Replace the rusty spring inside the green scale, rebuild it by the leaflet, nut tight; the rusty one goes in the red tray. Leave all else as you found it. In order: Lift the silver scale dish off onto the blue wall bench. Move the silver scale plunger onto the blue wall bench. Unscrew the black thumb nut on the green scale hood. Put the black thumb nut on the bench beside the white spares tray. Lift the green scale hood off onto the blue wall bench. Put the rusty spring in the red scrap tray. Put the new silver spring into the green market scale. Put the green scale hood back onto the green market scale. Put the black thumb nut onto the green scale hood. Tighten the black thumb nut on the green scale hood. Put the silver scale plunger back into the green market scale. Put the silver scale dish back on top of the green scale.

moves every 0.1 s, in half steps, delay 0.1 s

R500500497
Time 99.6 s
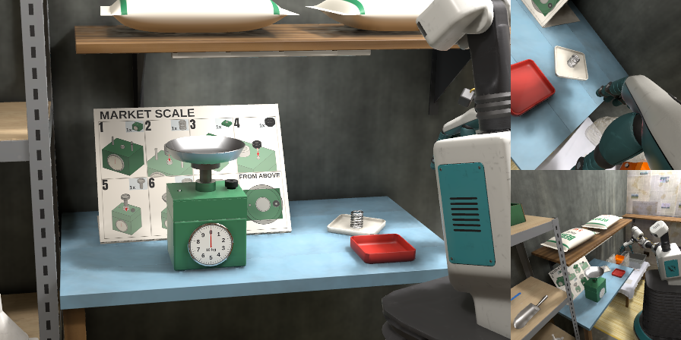C515 R606611669500600500443500582096t515488623i521606624m504606625r487607622l472604602e680611663

B500501503
B500504512
R497502497 B499509524
B498513536
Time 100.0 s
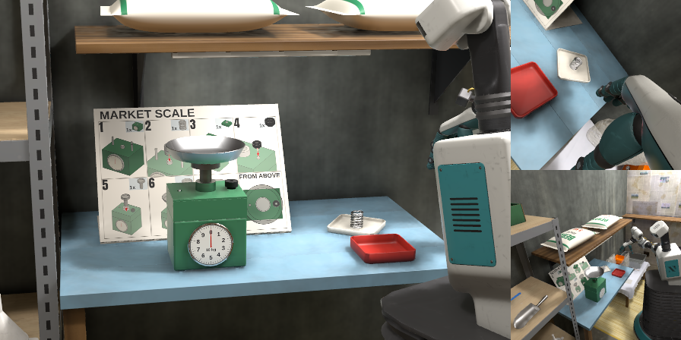C515 R601611668500600500440500580096t515488623i521606624m504606625r487607622l472604602e675611664

B497517547
B497520556
B497523564
B496525571
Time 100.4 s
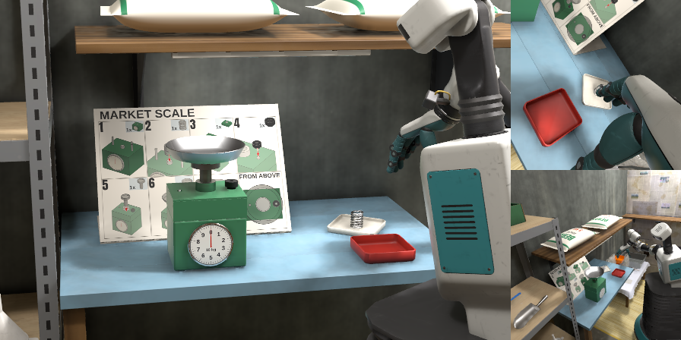C515 R576611659500600500428500569096t515488623i521606624m504606625r487607622l472604602e650612668

B495526575
B495526576
B495526577
B495526576
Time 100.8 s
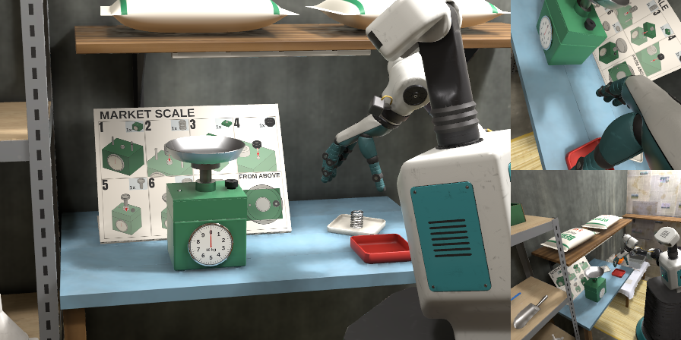C515 R543610639501600500414501551096t515488623i521606624m504606625r487607622l472604602e618609666

B495526572
B496523564
B497521557
R515508514 B498517548
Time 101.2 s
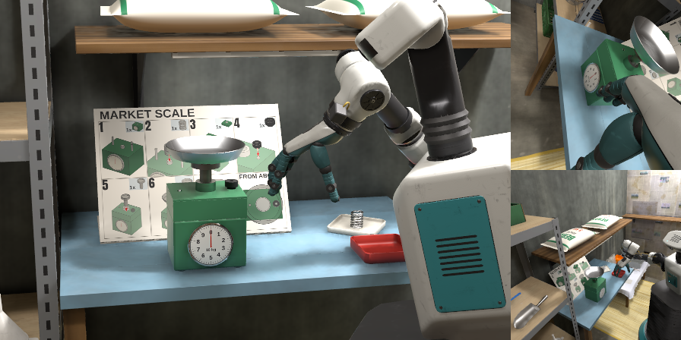C515 R521610617501600500406501533096t515488623i521606624m504606625r487607622l472604602e592607658

R515510514500500500500 B499514538
R516510515 B499509526
R513510515 B500505514
hold
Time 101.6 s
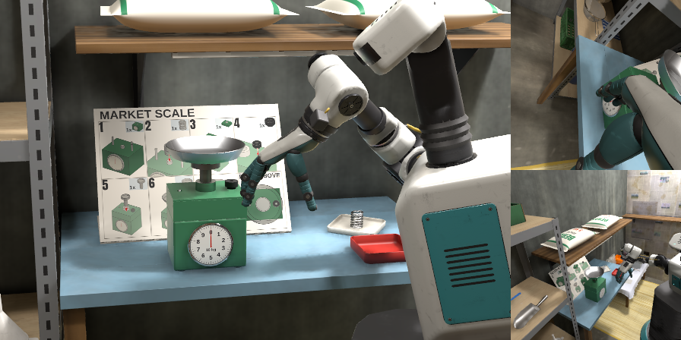C515 R514610607501600500403501525096t515488623i521606624m504606625r487607622l472604602e583604654

R512508514500500500500
hold
hold
hold
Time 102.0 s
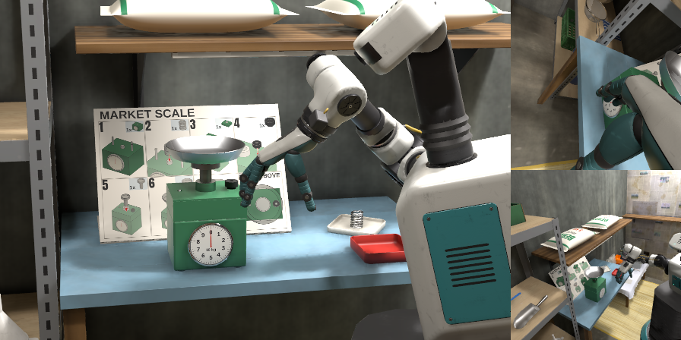C515 R514611607502600500403501525096t515488623i521606624m504606625r487607622l472604602e582605654

R511504509
R511498509e454530490
R511488509e458520489
R512478511e463508485
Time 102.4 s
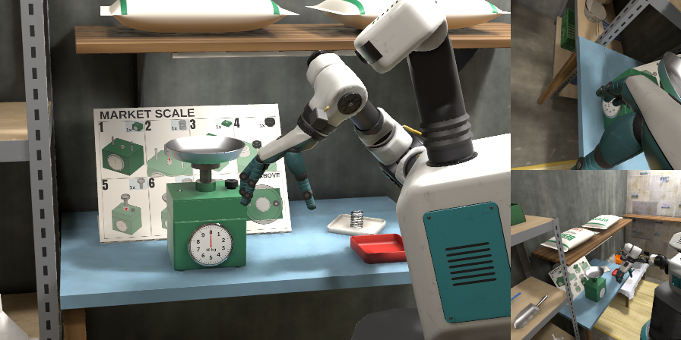C515 R514608607501600500403501525096t515488623i521606624m504606625r487607622l472604602e581604654

R512470511e461504483
R511464509500500503500e459500480
R509458508e446502478
R508458509e441504475
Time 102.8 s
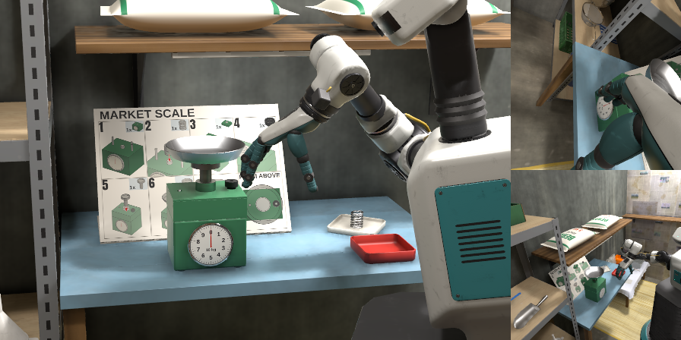C515 R514599607500600500403500525096t515488623i521606624m504606625r487607622l472604602e581598652

R508460509e449500475
R508466509e459496477
R509466508e462494478
R508464509e462492478
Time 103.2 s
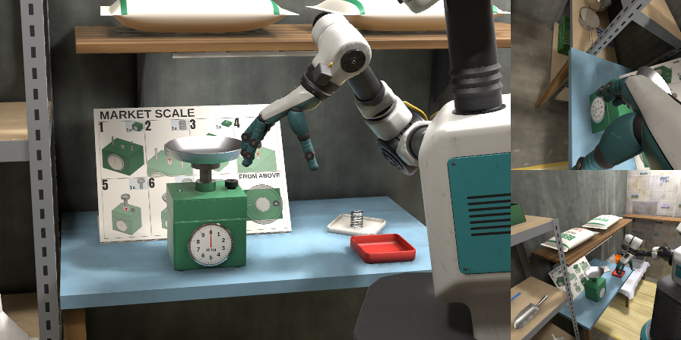C515 R514590607500600500403500525096t515488623i521606624m504606625r487607622l472604602e579592650

R508464509e463490476
R508460509e461488476
R508458509e462486478
R509456508500498503500e465482478
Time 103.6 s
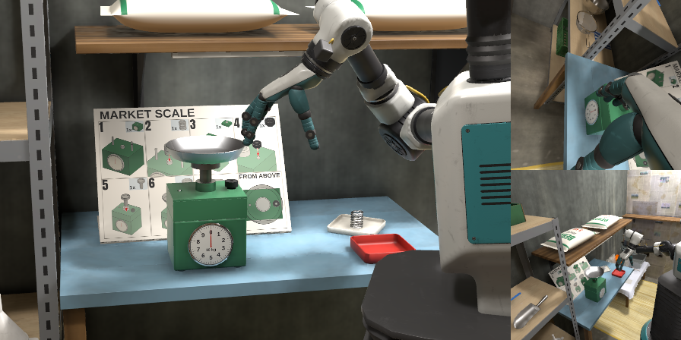C515 R514580607500600500403500525096t515488623i521606624m504606625r487607622l472604602e580584648

R511460506e467484481
R512460508501500504500e464484481
R512460508e464484481
R514452507501500504500e462480480
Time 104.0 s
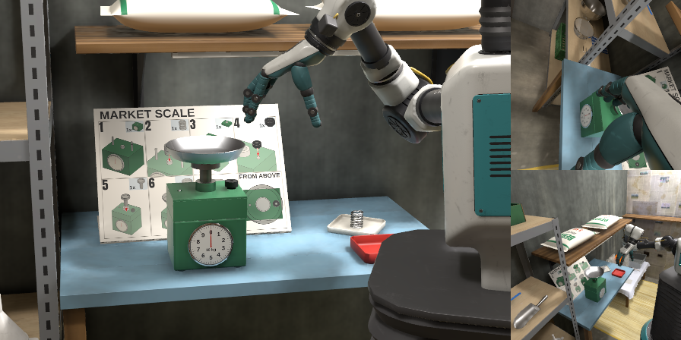C515 R515570607498600501403498525096t515488623i521606624m504606625r487607622l472604602e581575648

R512452505501500504500e462478480
R514448507501500504500e463474482
R514454507501500504500e466476482
R514452507501500504500e460478482
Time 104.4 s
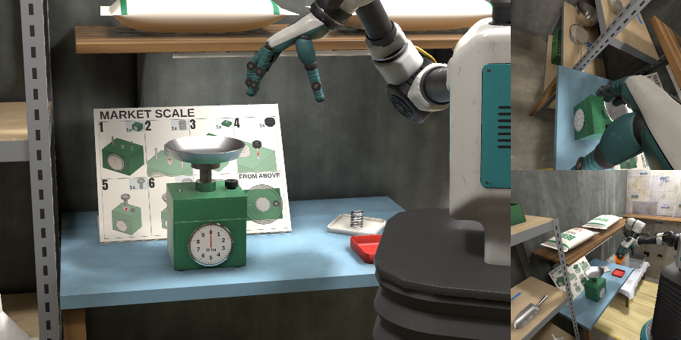C515 R516559607496600501403495525096t515488623i521606624m504606625r487607622l472604602e583565648

R512458505e460480482
R512452505500500503500e460476482
R514450507501500504500e460474482
R512456508e461478483
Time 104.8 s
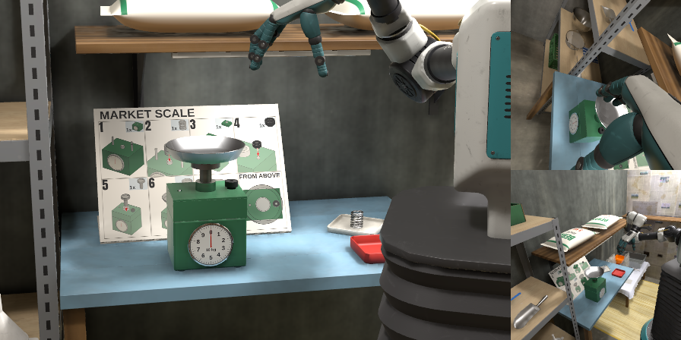C515 R517547606493600502403493525096t515488623i521606624m504606625r487607622l472604602e583555647

R512462508e460482482
R509458508e457480481
R509454508500500503500e457476481
R509456508e459476483
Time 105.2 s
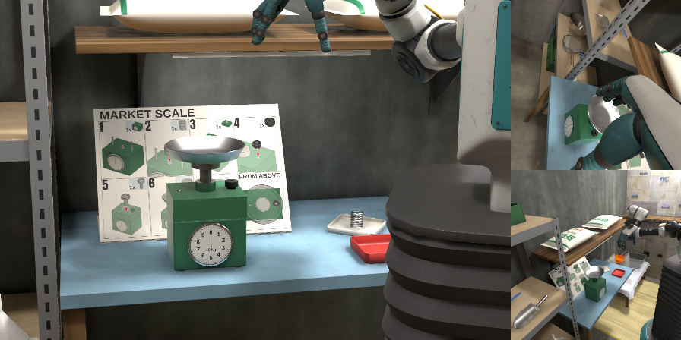C515 R518537606492600502403492525096t515488623i521606624m504606625r487607622l472604602e584545647

R511464506501500502500e464480483
R509474508e474480485
R509484508e470494487
R509494508
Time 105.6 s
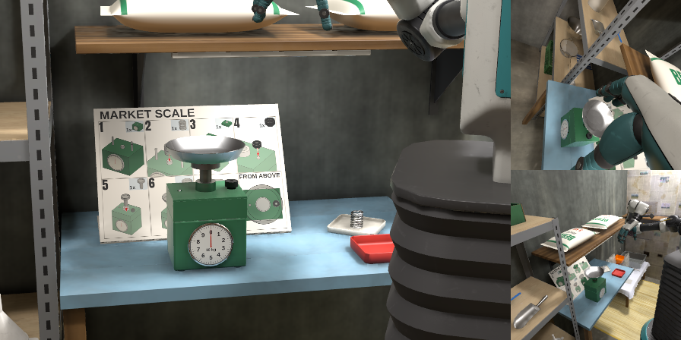C515 R518530606492600503404491525096t515488623i521606624m504606625r487607622l472604602e587536647

hold
hold
hold
hold
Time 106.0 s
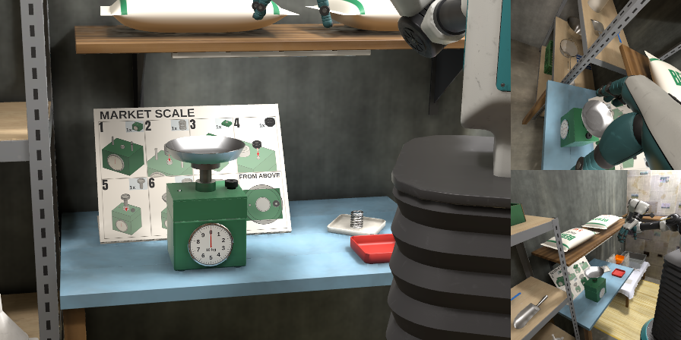C515 R518530606492600503403492525096t515488623i521606624m504606625r487607622l472604602e586537647

hold
Rr500499500
Ri501500500m501500500r500482501l500495503
Ri502500500r501452490l503467506
Ri502500500m502500500r502438461l507440489
Rr502456449l507443460
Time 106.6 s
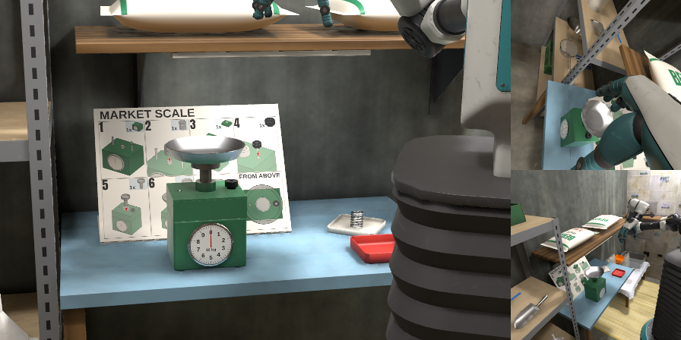C515 R518530606492600503404492525096t515488623i522605624m505606625r488571618l474583609e586537647

Rr501482461l502470455
Rr501498481l500495471
Rl501501489
R506506510498500501500t500504501i501494501m500495500r500500495l501500495
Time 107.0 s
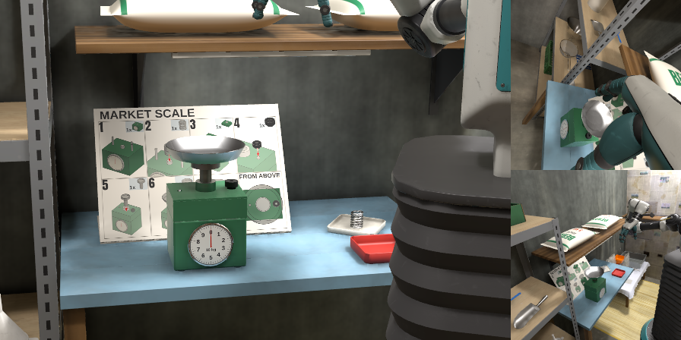C515 R518529606492600503404492525096t515488623i523606624m506606625r490540570l478539563e586537647

R498512510489506502500t500512501i501485501m500488500
R485520510476514500500i500486501m500488500
R470532511462526502500t500513500i500489500m500488500
R458544513449536502500t500512500i500489500m500488500
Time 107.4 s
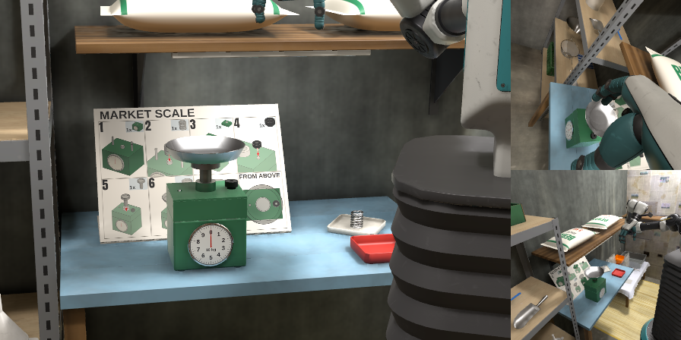C515 R515531606492599491405495532079t515499624i524591626m506595625r490540566l479539560e587539646

R452552515442546503500t500514500i500489500m500488500
R453556519440552504500t500513500i500489500m500488500
R455558521441554506500t500512500i500488500m500488500
R457558524441556509500t500510500i500488500m500488500
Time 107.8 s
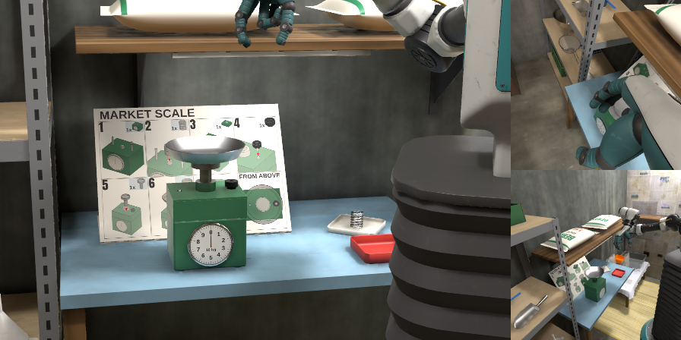C515 R503541607481588456422513561049t515515624i524578626m506580625r490540566l479539560e592545645

R460558524443556510500t500509500i500494500m500489500
R466558525443554510500t500507500i500495500m500495500
R470556523441552512500t500503500m500497500
R473554521440552513500t500499500i500498500
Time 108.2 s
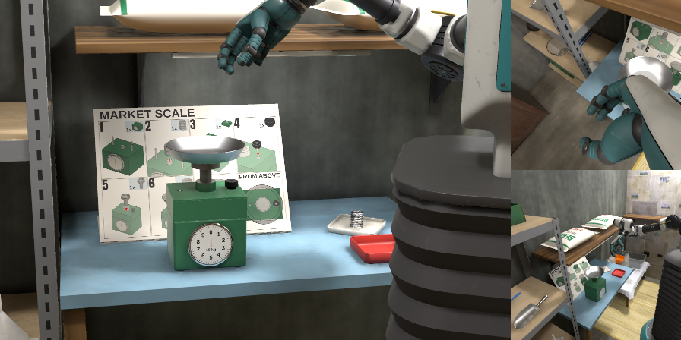C515 R492552610454562436448540576028t515525624i524568626m506568625r490540566l479539560e600549644

R476552518435550514500t500506499i499495499m500495499r500500499l500500499
R478552514432548517500t500502500i500500499m500499500r501500500l501500500
R479550513429546519500i500501500
R482546510425544520500r500500501l500500501
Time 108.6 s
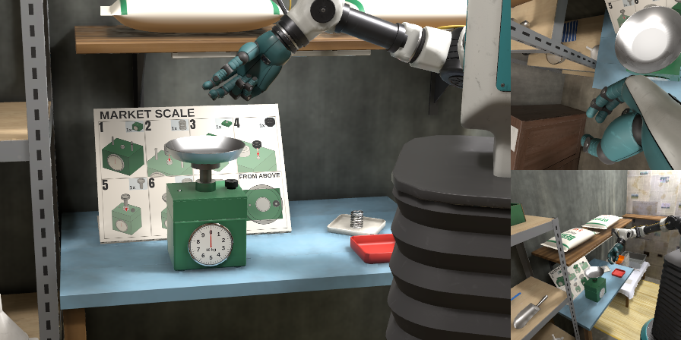C515 R484561612426524437468570564022t515528624i523565625m506566625r490540566l479539559e606556640

R488542511420542524500
R494542511417542527500
R499540514413542528500
R504536517412542529500
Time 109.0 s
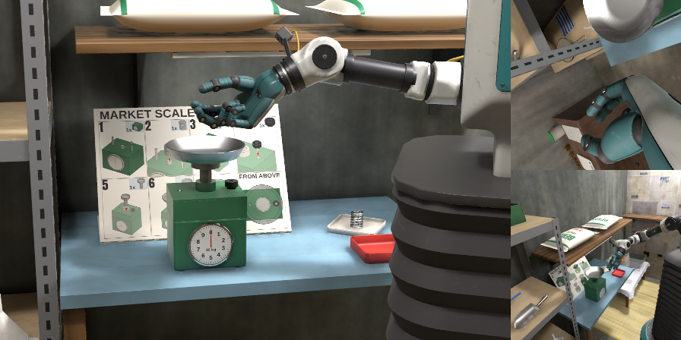C515 R480568615410479463468592525025t515527624i524567626m506567625r490540566l478539560e611568631

R511534522410542531500
R518536530409544532500
R525538534407544533500
R529536536407542533500
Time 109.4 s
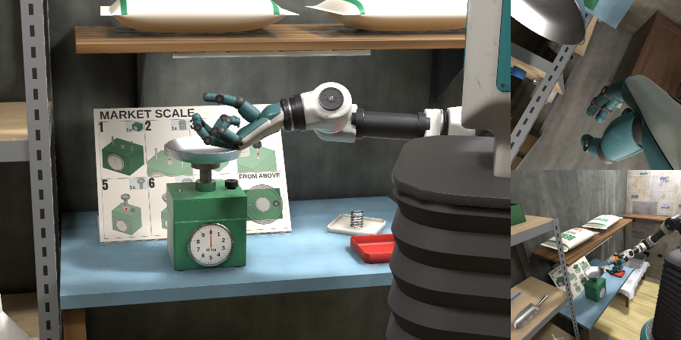C515 R482573622414451517449583477025t515527624i524567626m506567625r490540566l478539560e615582614

R534536536407538531500
R536534538406536532500
R536532535404532533500
R535530534405528535500
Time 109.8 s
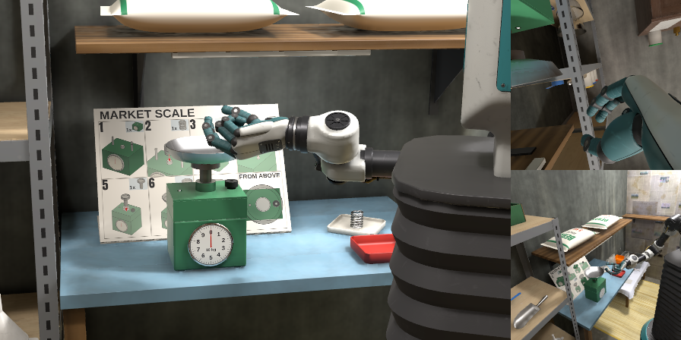C515 R489579630437466569424541450025t515527624i524567626m506567625r490540566l478539560e617590599

R532526531405526535500
R528522529404524536500
R523518523407522539500
R518514521406522542500
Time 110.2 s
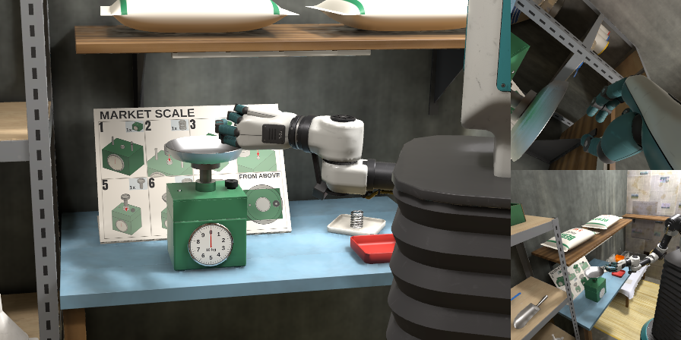C515 R495584637454509588412485456025t515527624i524567626m506567625r490540566l478539560e616593591

R510510521405522543500
R504508517405522543500
R500508516408524540500
R498506515412528537500
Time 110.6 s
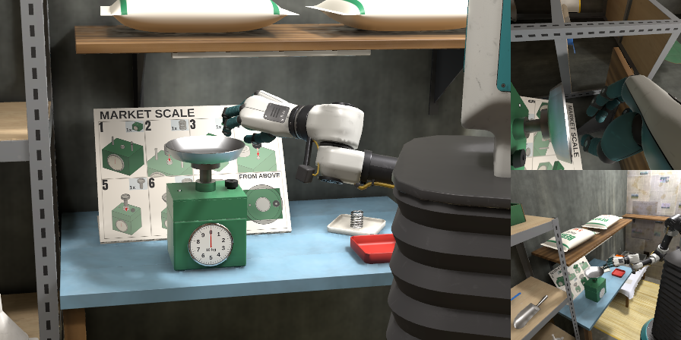C515 R496587639458554573419441497025t515527624i524567626m506567625r490540566l478539560e612594590

R495506515420528530500
R495506512432526525500
R498504510451522516500
R501504507470514508500
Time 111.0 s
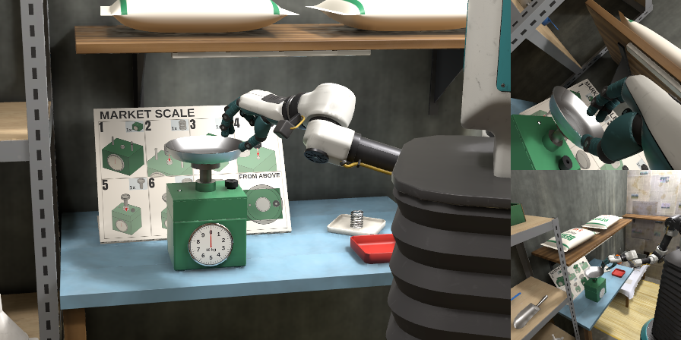C515 R494589640455578544436438545025t515527624i524567626m506567625r490540566l478539560e605595590

R502502506487508503500
hold
hold
R503502503500500500500
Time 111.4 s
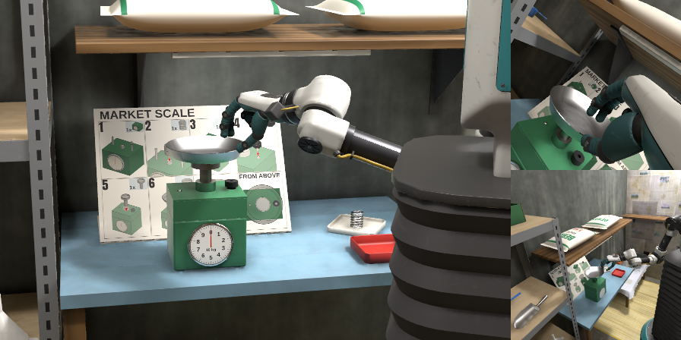C515 R494589641455581538440441554025t515527624i524567626m506567625r490540566l478539560e604595590

hold
R504510507t500505500i500495500m500495500
R502526514
R499536517502500499500t500505500i500494500m500495500
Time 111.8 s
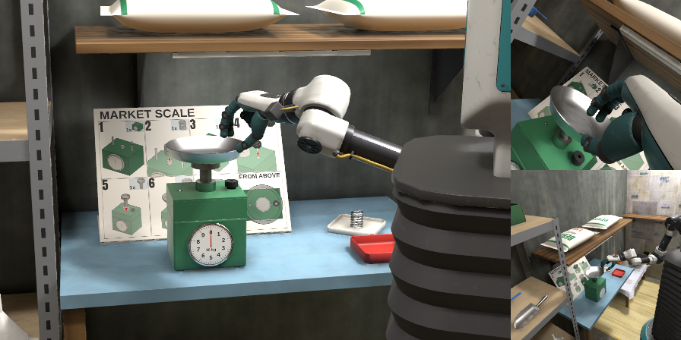C515 R493591641455581538440441554020t515529624i524565626m506564626r490540566l478539560e604595591

R495536515t500504500i500494500m500495500
R495528512t500504500i500494500m500495500
R497516508t500504500i500494500m500495500
R501508504t500504500i500494500m500494500
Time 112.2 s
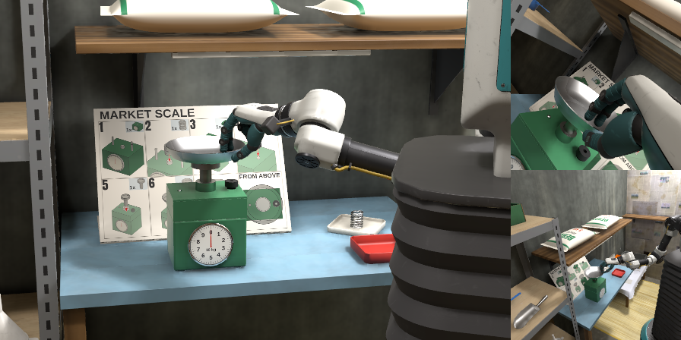C515 R492597644456581539440441554008t515535624i524557626m506558626r490540566l478539560e604595591

R503504503t500505500i500494500m500495500
Rt500505500m500495500
Rt501517494i498490496m500493496r500501499l501500499
Rt505536480i495481490m499484489r500500497l501500497
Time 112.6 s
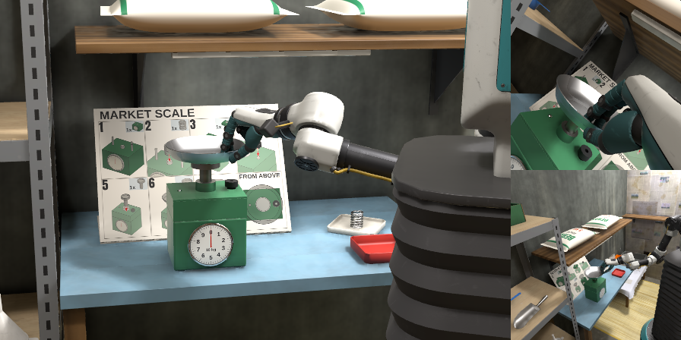C515 R492597644456581539440441554001t515537625i524553627m506553626r490540566l478539560e604595591

Rt508549463i492473483m498477482
Rt508547465r500500497l501500497
Rt509547466i493472483m498476483r500500497l501500497
Ri493472484r500500497
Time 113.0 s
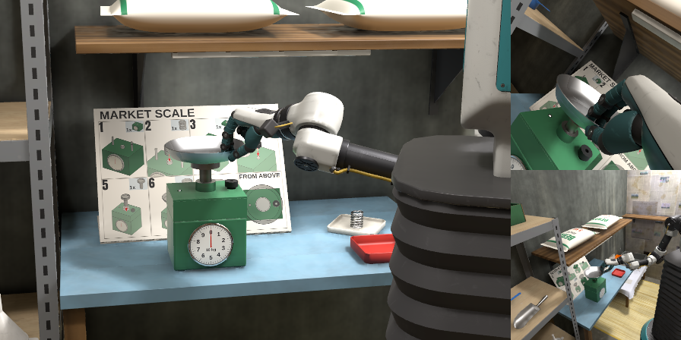C515 R492597644456581539440441554000t515541623i523552625m506552624r490540563l479539557e604595591

Rr500500497l500500498
Rr500500497l500500498
R507504505
R507506505m497476484r500501498l500501498
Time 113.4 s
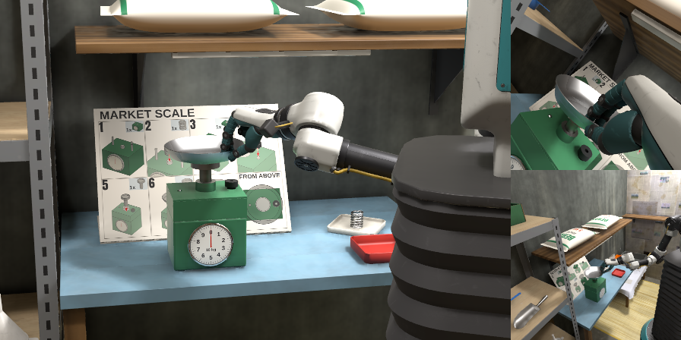C515 R492597644456581539440441554000t516540623i524552626m506552624r490540559l479539554e604595591

hold
hold
R505480503r500501499l500501499
R505458503
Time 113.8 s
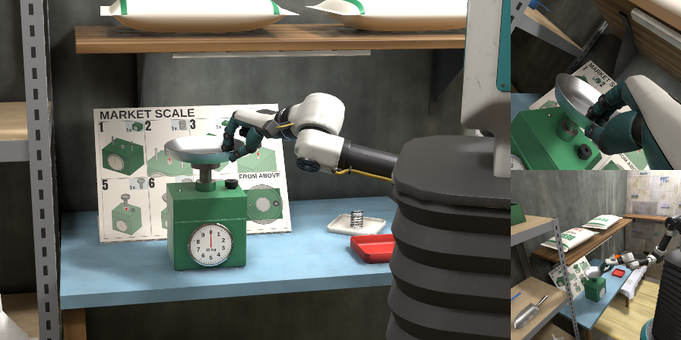C515 R492597644456581539440441554000t516540623i524552626m507552625r490540558l479540552e604594592

R503444503
R498448501t508546467m497475482r499501499l500501499
R477460498
R449480497500502500500
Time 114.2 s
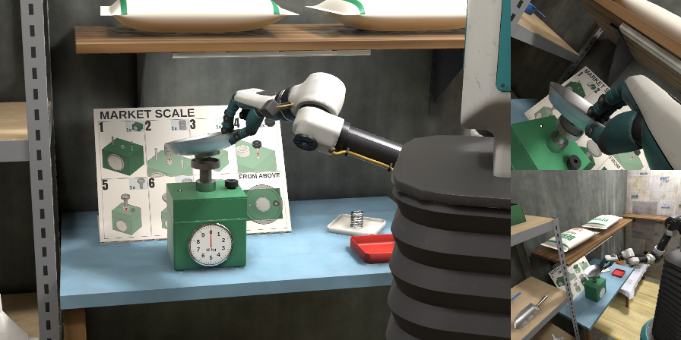C515 R491587644456581539440441554000t515541623i524553626m507553625r490542557l478541551e599594594

R421500492t508545468i492471483r500502499
R403512486501502502500
R398528480
R404542475
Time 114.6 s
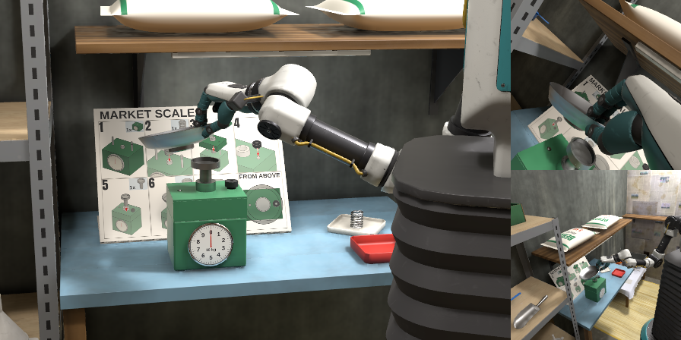C515 R473587642457581540440442555000t515541623i524553626m506553626r490543556l478542551e577594583

R418560470500500503500
R433576466500502503500
R449592462
R461598462
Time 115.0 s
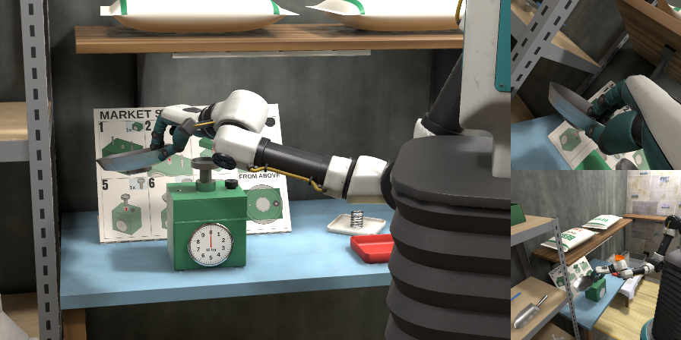C515 R456600635457581540441441556000t515541623i524553626m506553626r490543556l478542551e566591576

R476606463500502503500
R486608462
R497608463498506501500
R505606466498508501500
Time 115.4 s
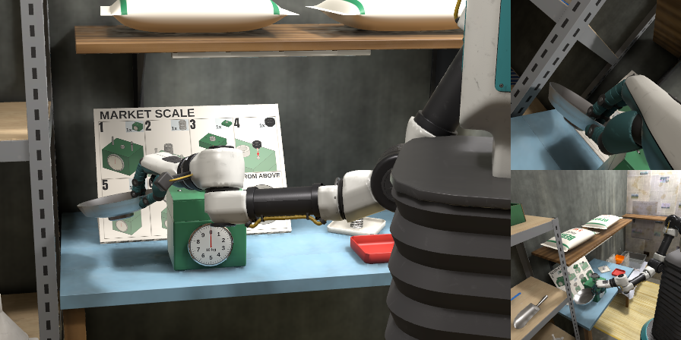C515 R450622627458581541442441557000t515541623i524553626m506553626r490543556l478542551e563589575

R508592479501508502500m497474480
R510574494501504502500
R507558502498502501500
R507554502
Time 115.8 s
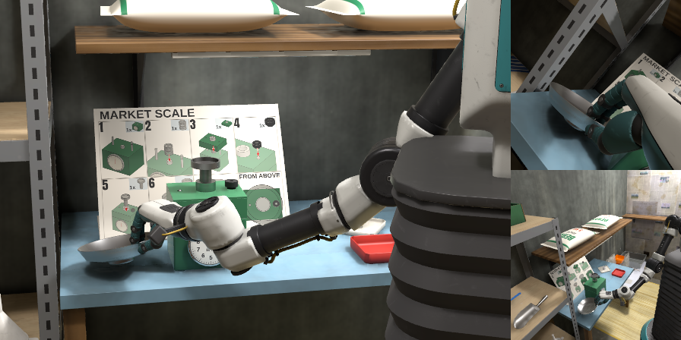C515 R451640623460581544445441559000t515541623i524553626m506553625r490543556l478542551e558586578

R504538502
R507528499
R506514500
R507506502m497475482
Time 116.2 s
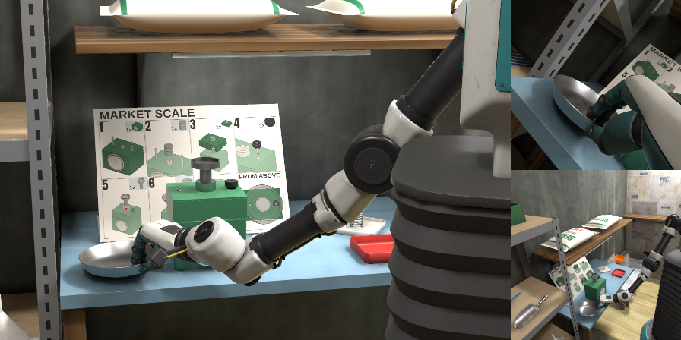C515 R451648623459581543446441560000t515541623i524552626m506552624r490543556l478542551e553583581

hold
hold
Rt505537479i494478489m498481488
R507500502t501514495i498492497m499493497
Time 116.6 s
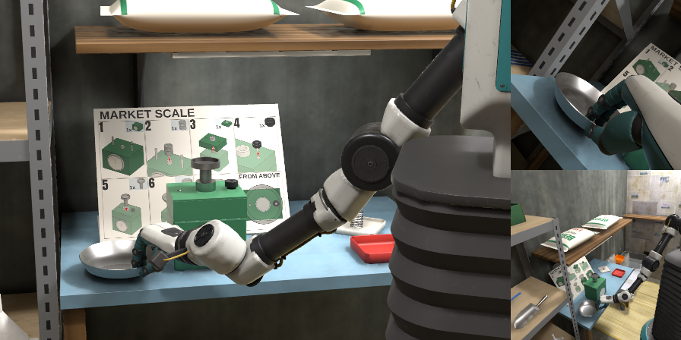C515 R451648623459581543446441560000t515540623i524552626m506552624r490543556l478542551e553583581

Rt500499500i500501500m500501500
Rt500498500i500504500m500503500
Rt500496499i500505499m500505499
R506496500t500484500i501520500m500518500r500498504l500498504
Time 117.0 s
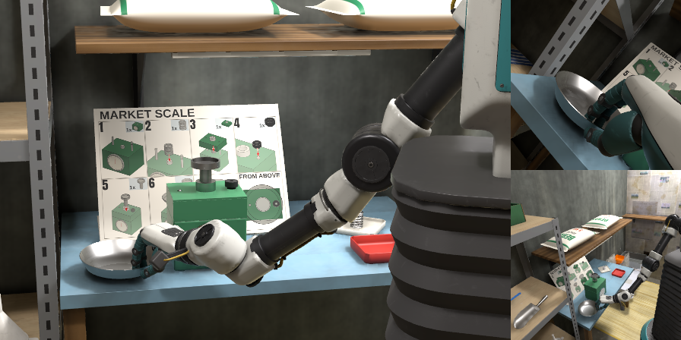C515 R451648623460581543446441560003t515537624i524556625m506555625r490543556l478542551e553583581

R510480494t500472500i500527499m500531499r500499503l500499503
R515462487t500465501i500535500m500537500r500498507l501498506
R513454491t500469501i499532500m500532500r500499504
R504450502t500479500r500500504l500500503
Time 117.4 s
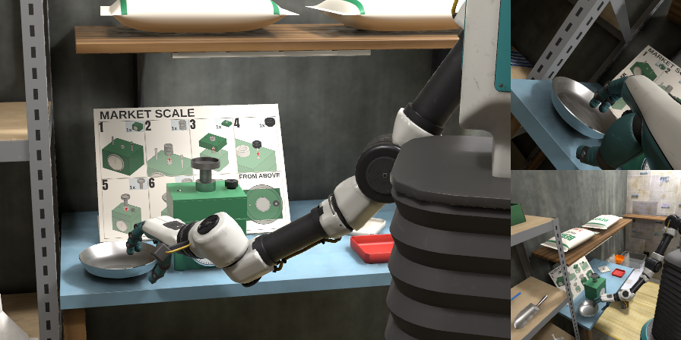C515 R453642621460581543445441560078t515501625i524594626m506594625r490541562l479539556e561588576

R487438519499502498500m500508500r500500502l500500502
R472420532496504498500r500500502
R467404542492510497500
R474402544486514493500r500499501l501500501
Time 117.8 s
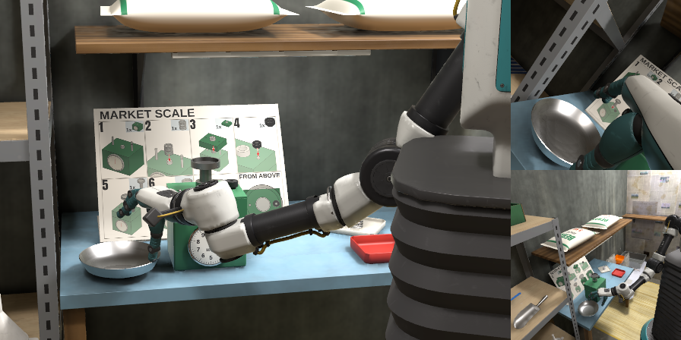C515 R448626626462583541447444563095t515492624i523601626m506602625r490541564l478539558e558586575

R495408546478522487500r500499501
R519418550470528484500r500499501
R547434554466532482500l500500501
R570444561467532481500
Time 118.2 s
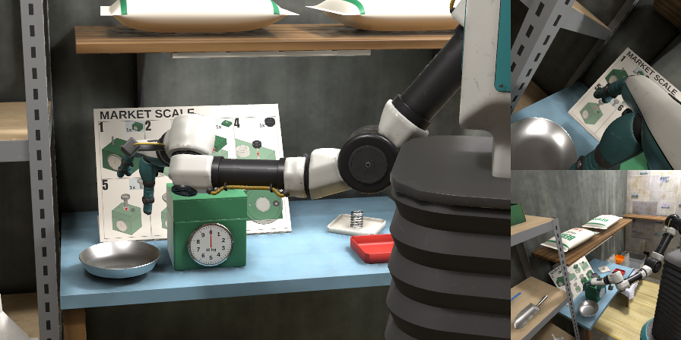C515 R450609636477593529455464581095t515491624i523601626m506602625r490540566l479539559e550581577

R583452565467530481500
R589456566469528482500
R589462566473526484500
R589466566476524484500
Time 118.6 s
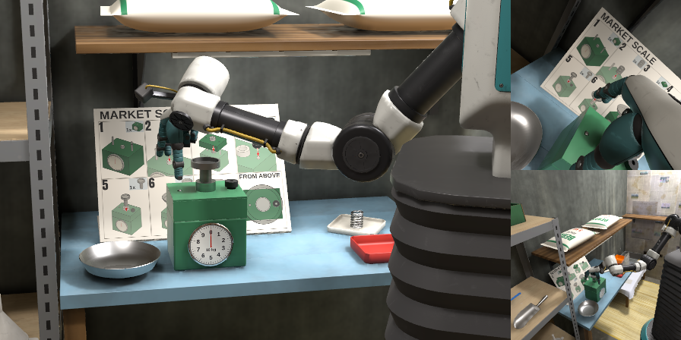C515 R467600648492599510468487594095t515491624i523601626m506602625r490540566l479539560e551579588

R576476556480520486500
R555488542485516492500
R534498524492510494500
R518500511497504497500
